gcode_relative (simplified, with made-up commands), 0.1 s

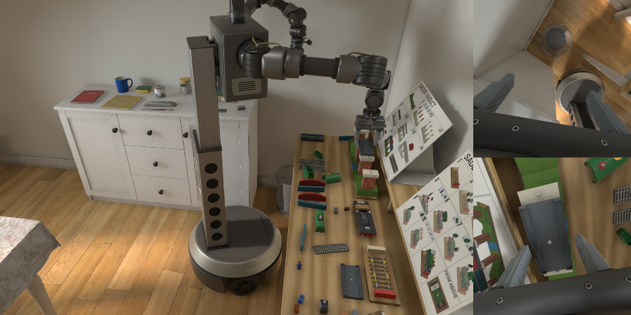R 550 -285 945, 0 0 -100, -93 36 0, 68. L 482 440 1059, 0 0 -100, 0 -100 0, 110. Base. Camera -239 -1440 1716, 15 83 -54, 98 -20 -3

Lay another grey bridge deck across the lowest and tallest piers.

T1 G91 G1 X-5.7 Y17.2 Z3.6 A0.0 B-0.1 C4.7 S67.5
